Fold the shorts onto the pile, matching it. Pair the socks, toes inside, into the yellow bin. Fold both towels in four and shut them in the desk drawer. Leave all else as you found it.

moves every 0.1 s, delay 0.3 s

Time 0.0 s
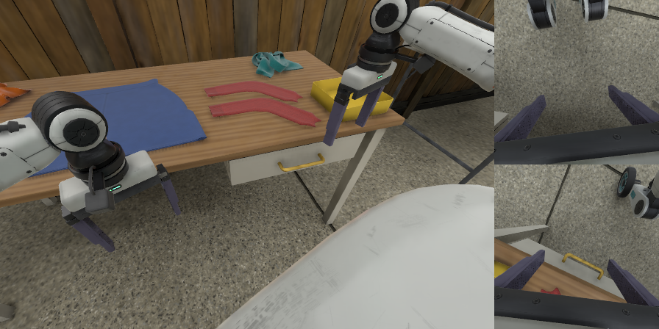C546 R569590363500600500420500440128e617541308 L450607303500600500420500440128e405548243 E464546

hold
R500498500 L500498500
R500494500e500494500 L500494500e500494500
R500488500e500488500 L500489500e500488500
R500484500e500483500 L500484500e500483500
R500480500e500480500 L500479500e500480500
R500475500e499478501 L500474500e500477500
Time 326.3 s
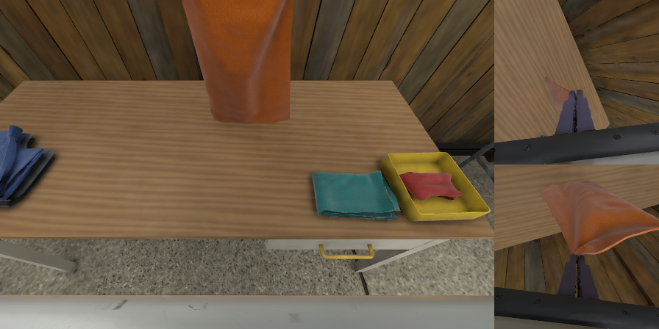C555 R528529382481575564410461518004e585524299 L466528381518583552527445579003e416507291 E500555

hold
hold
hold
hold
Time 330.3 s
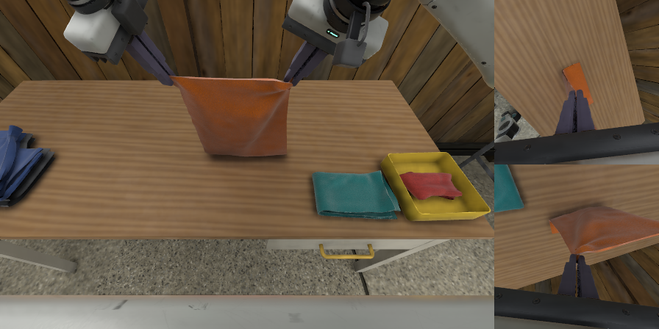C555 R527567347481586548409466525004e601546293 L464567347519592535530460587003e392524280 E500555

R500515480497500500500 L500515480496500500500
R500515480497500500500 L500515480496501500500
R500515480497500500500 L500515480497501500500
R500515480496499500500 L500516480497500500500
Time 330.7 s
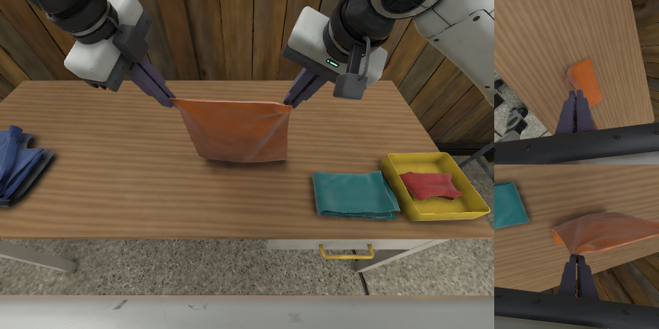C555 R527574338481588544409467526004e604549291 L464574337519593531530465589003e388526278 E500555

R500516480496499499500 L500516480497500500500
R500516480497500499500 L500515481497501500500
R500515480497500500500 L500515481497500500500
R501515480497500500500 L500516480497500500500
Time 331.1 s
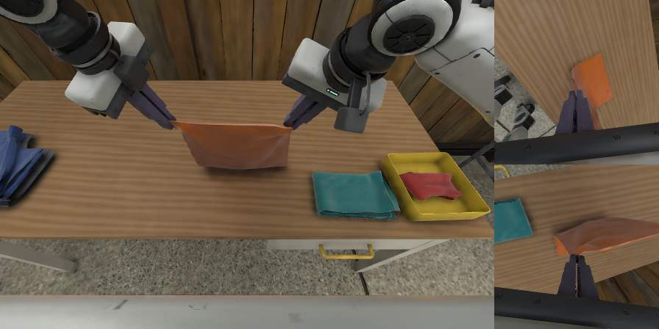C555 R527581329480590540409468527004e606553288 L464581328519594527530469590003e386529275 E500555

R501515481497500500500 L500515481497501500500e495502494
R500513485 L500513485497501500500
R500509489498500500500 L500509489498500500500
R500505494 L500505494
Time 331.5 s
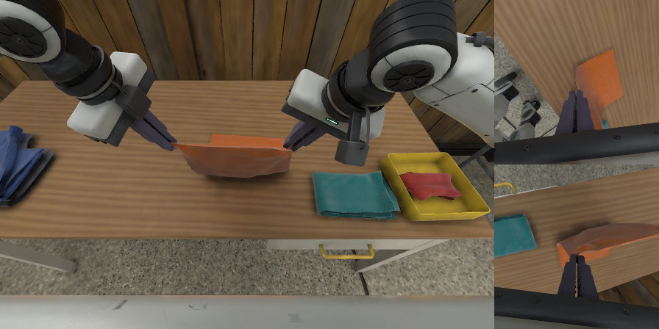C555 R527587321480591536409469527004e608557286 L464587321519595523530472591003e383532272 E500555

hold
hold
hold
hold
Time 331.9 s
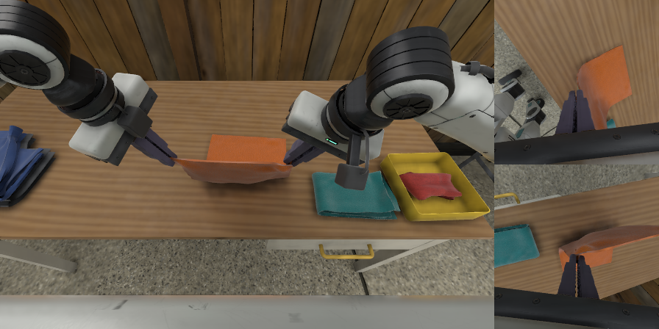C555 R527592315480592533409470528004e609559284 L464592315519596520531474592003e382533271 E500555

hold
L500499501
hold
L500500500
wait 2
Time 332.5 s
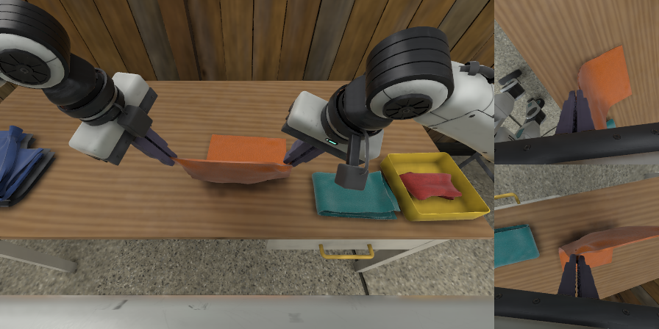C555 R527592315480592533409470528004e609559284 L464592315519596520531474592003e382533271 E500555

hold
R503501504500501500500 L502501506
R505503509500502500500 L505503513501501501500
R508506515500502501500 L508506520503502501500
R510507519501503501500 L509507524504502500500
R509508520501503501500 L509508526504503500500
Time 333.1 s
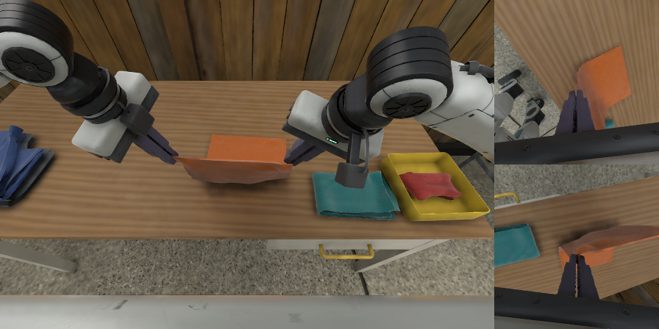C555 R528592316480592534409470529004e609559284 L464593317519596520531474592003e383533272 E500555

R508509521501503501500 L508508527504503501500
R507510522501503501500 L506509528504503501500
R506511523501503501500 L505511528504503501500
R504511524502504501500 L504511527504503501500e511502510
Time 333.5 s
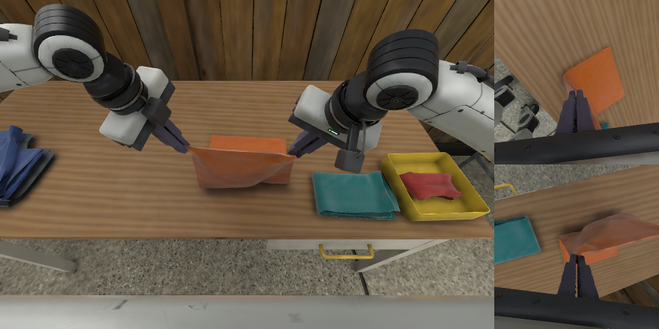C555 R531595323480592535410469532004e612560282 L468595326519595524534471589003e387535277 E500555

R502511525503504501500e500502500 L503511527504503501500
R502512526503503501500 L502512526504503501500
R502512526502503502500 L501513526504503501500
R502514525502503502500 L501514525504503501500
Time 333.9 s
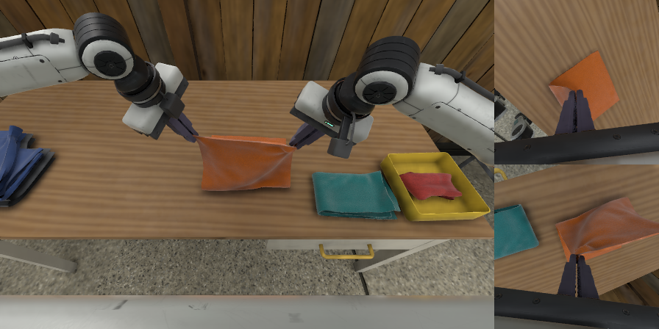C555 R533601335481591538413467536004e612562281 L470600340519594529539466585003e392536282 E500555

R502514525503503501500 L501514525504504501500
R501516525503503501500 L502516524504504501500
R501517525502503501500 L501517523504503501500
R502518523502503502500 L501518522504503502500
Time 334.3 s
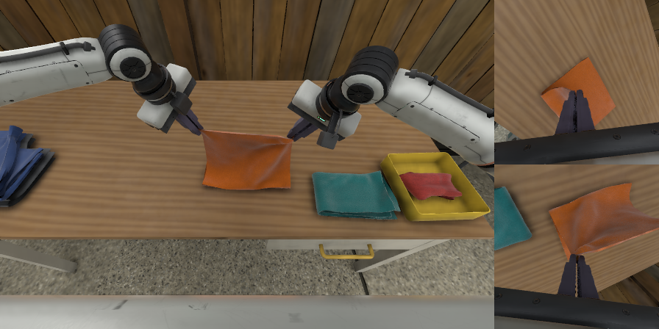C555 R534607347481589541415464538004e610564281 L471607351519593532544463582003e397539286 E500555

R502519521502503502500 L501519522504504502500
R502520520503503501500 L502520521504504501500
R501520519503503501500 L502521519503503501500
R501522519502503502500 L501522519503503502500
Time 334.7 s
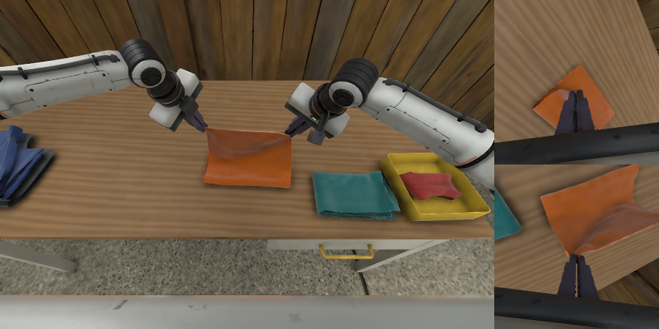C555 R535615357481587544418461541004e607567282 L472615362518591536550460577003e401543289 E500555

R501522518502502502500 L501522519504503502500e512507505
R501523517502502501500 L501523517504504501500
R501523517502502501500e491506502 L501522517503504501500
R502523517502502501500e491505502 L500524516503503502500
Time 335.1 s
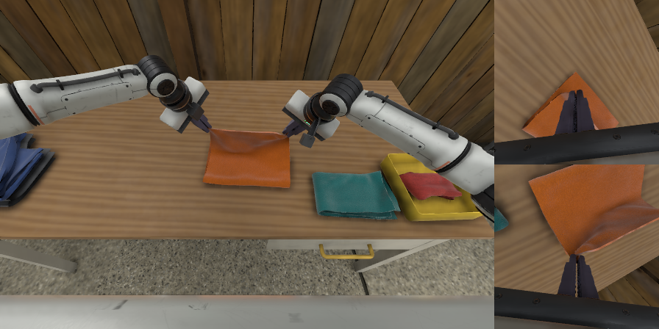C555 R535623365481586548420458543004e603571282 L472623370518591538554458573003e407548292 E500555

R502523515502502502500 L501524515503503502500
R501519511 L501519512503502501500
R500513508501502501500 L500513508502502501500
R500507504 L500506504
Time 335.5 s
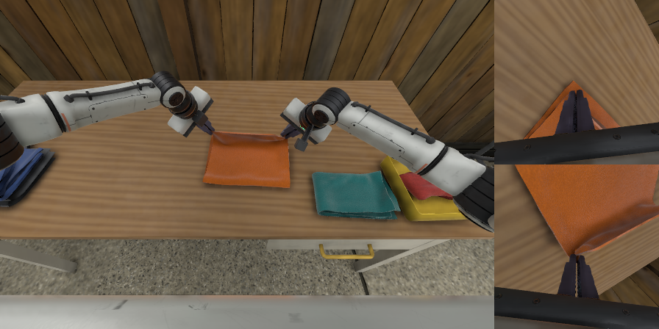C555 R536635374481584550422456544004e599574283 L473635378518589542559456567003e414553294 E500555

hold
L500500500
hold
hold
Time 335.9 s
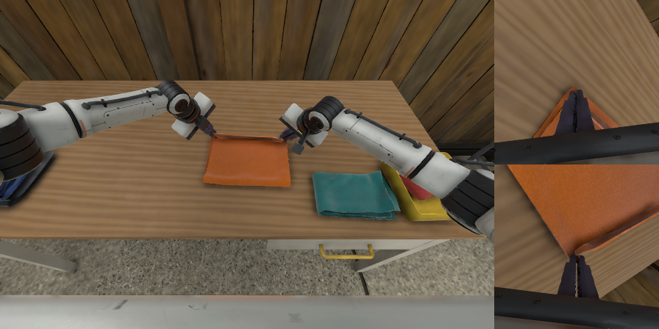C555 R536640377481583552423455545004e596576283 L473640381518588543561455565003e418557294 E500555

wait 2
R500500499 L500500498 B501500500
R500500497 L500500497 B503500500
R500500495 L500500496 B504500500
R500500494 L500500494 B506500500
R500500493 L500500492 B508500500
